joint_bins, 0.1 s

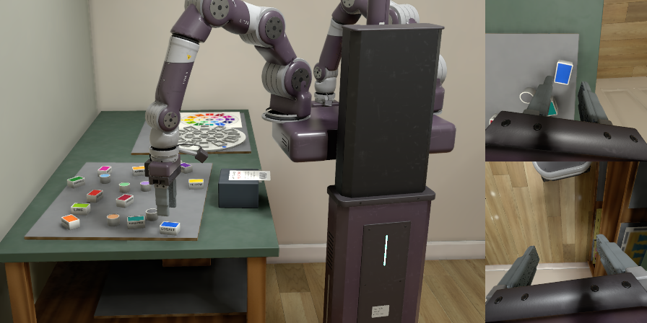R joints -23 38 18 102 0 22 23, 411 -35 78, 0 0 -100, 0 100 0, 94. L joints 116 32 26 100 1 21 -49, -98 525 80, 1 0 -100, -93 38 -1, 42. Torso joints 733. Base. Camera -1412 588 637, 93 -18 -32, -19 -98 0

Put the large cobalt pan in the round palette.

128 128 128 128 128 128 128 255 128 130 129 127 128 126 128 115 128 128 128 128
